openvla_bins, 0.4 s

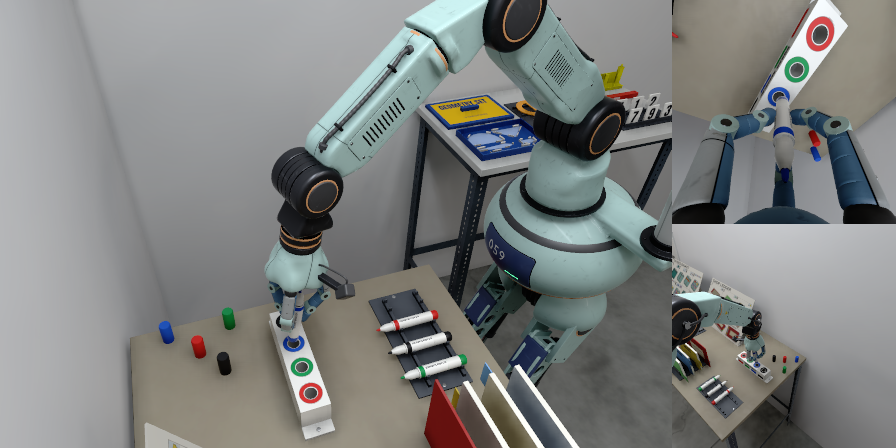R -71 147 837, -13 80 58, -92 12 -37, 10, tips 0 -18 146, 13 8 146, -5 3 145. Base. Camera 759, 0 -77 -63

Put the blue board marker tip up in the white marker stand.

122 130 133 131 147 105 0 128 129 127 127 127 128 129 127 127 128 128 128
